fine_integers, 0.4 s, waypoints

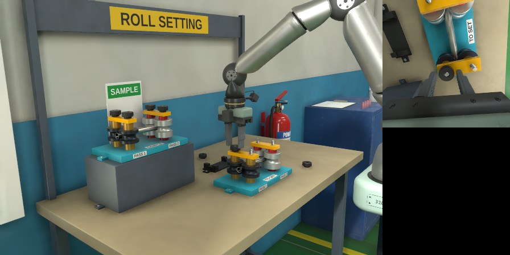R 237 -440 990, 0 0 -100, 13 99 0, 42. Base. Camera 1135 193 1272, -72 -66 -20, -67 74 -3
23745,-43993,99006,2064,31337,-3,4208,0,0,0

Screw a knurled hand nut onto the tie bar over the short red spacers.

21711,-47448,104876,-3964,31151,-39,4208,-14,-3,-1
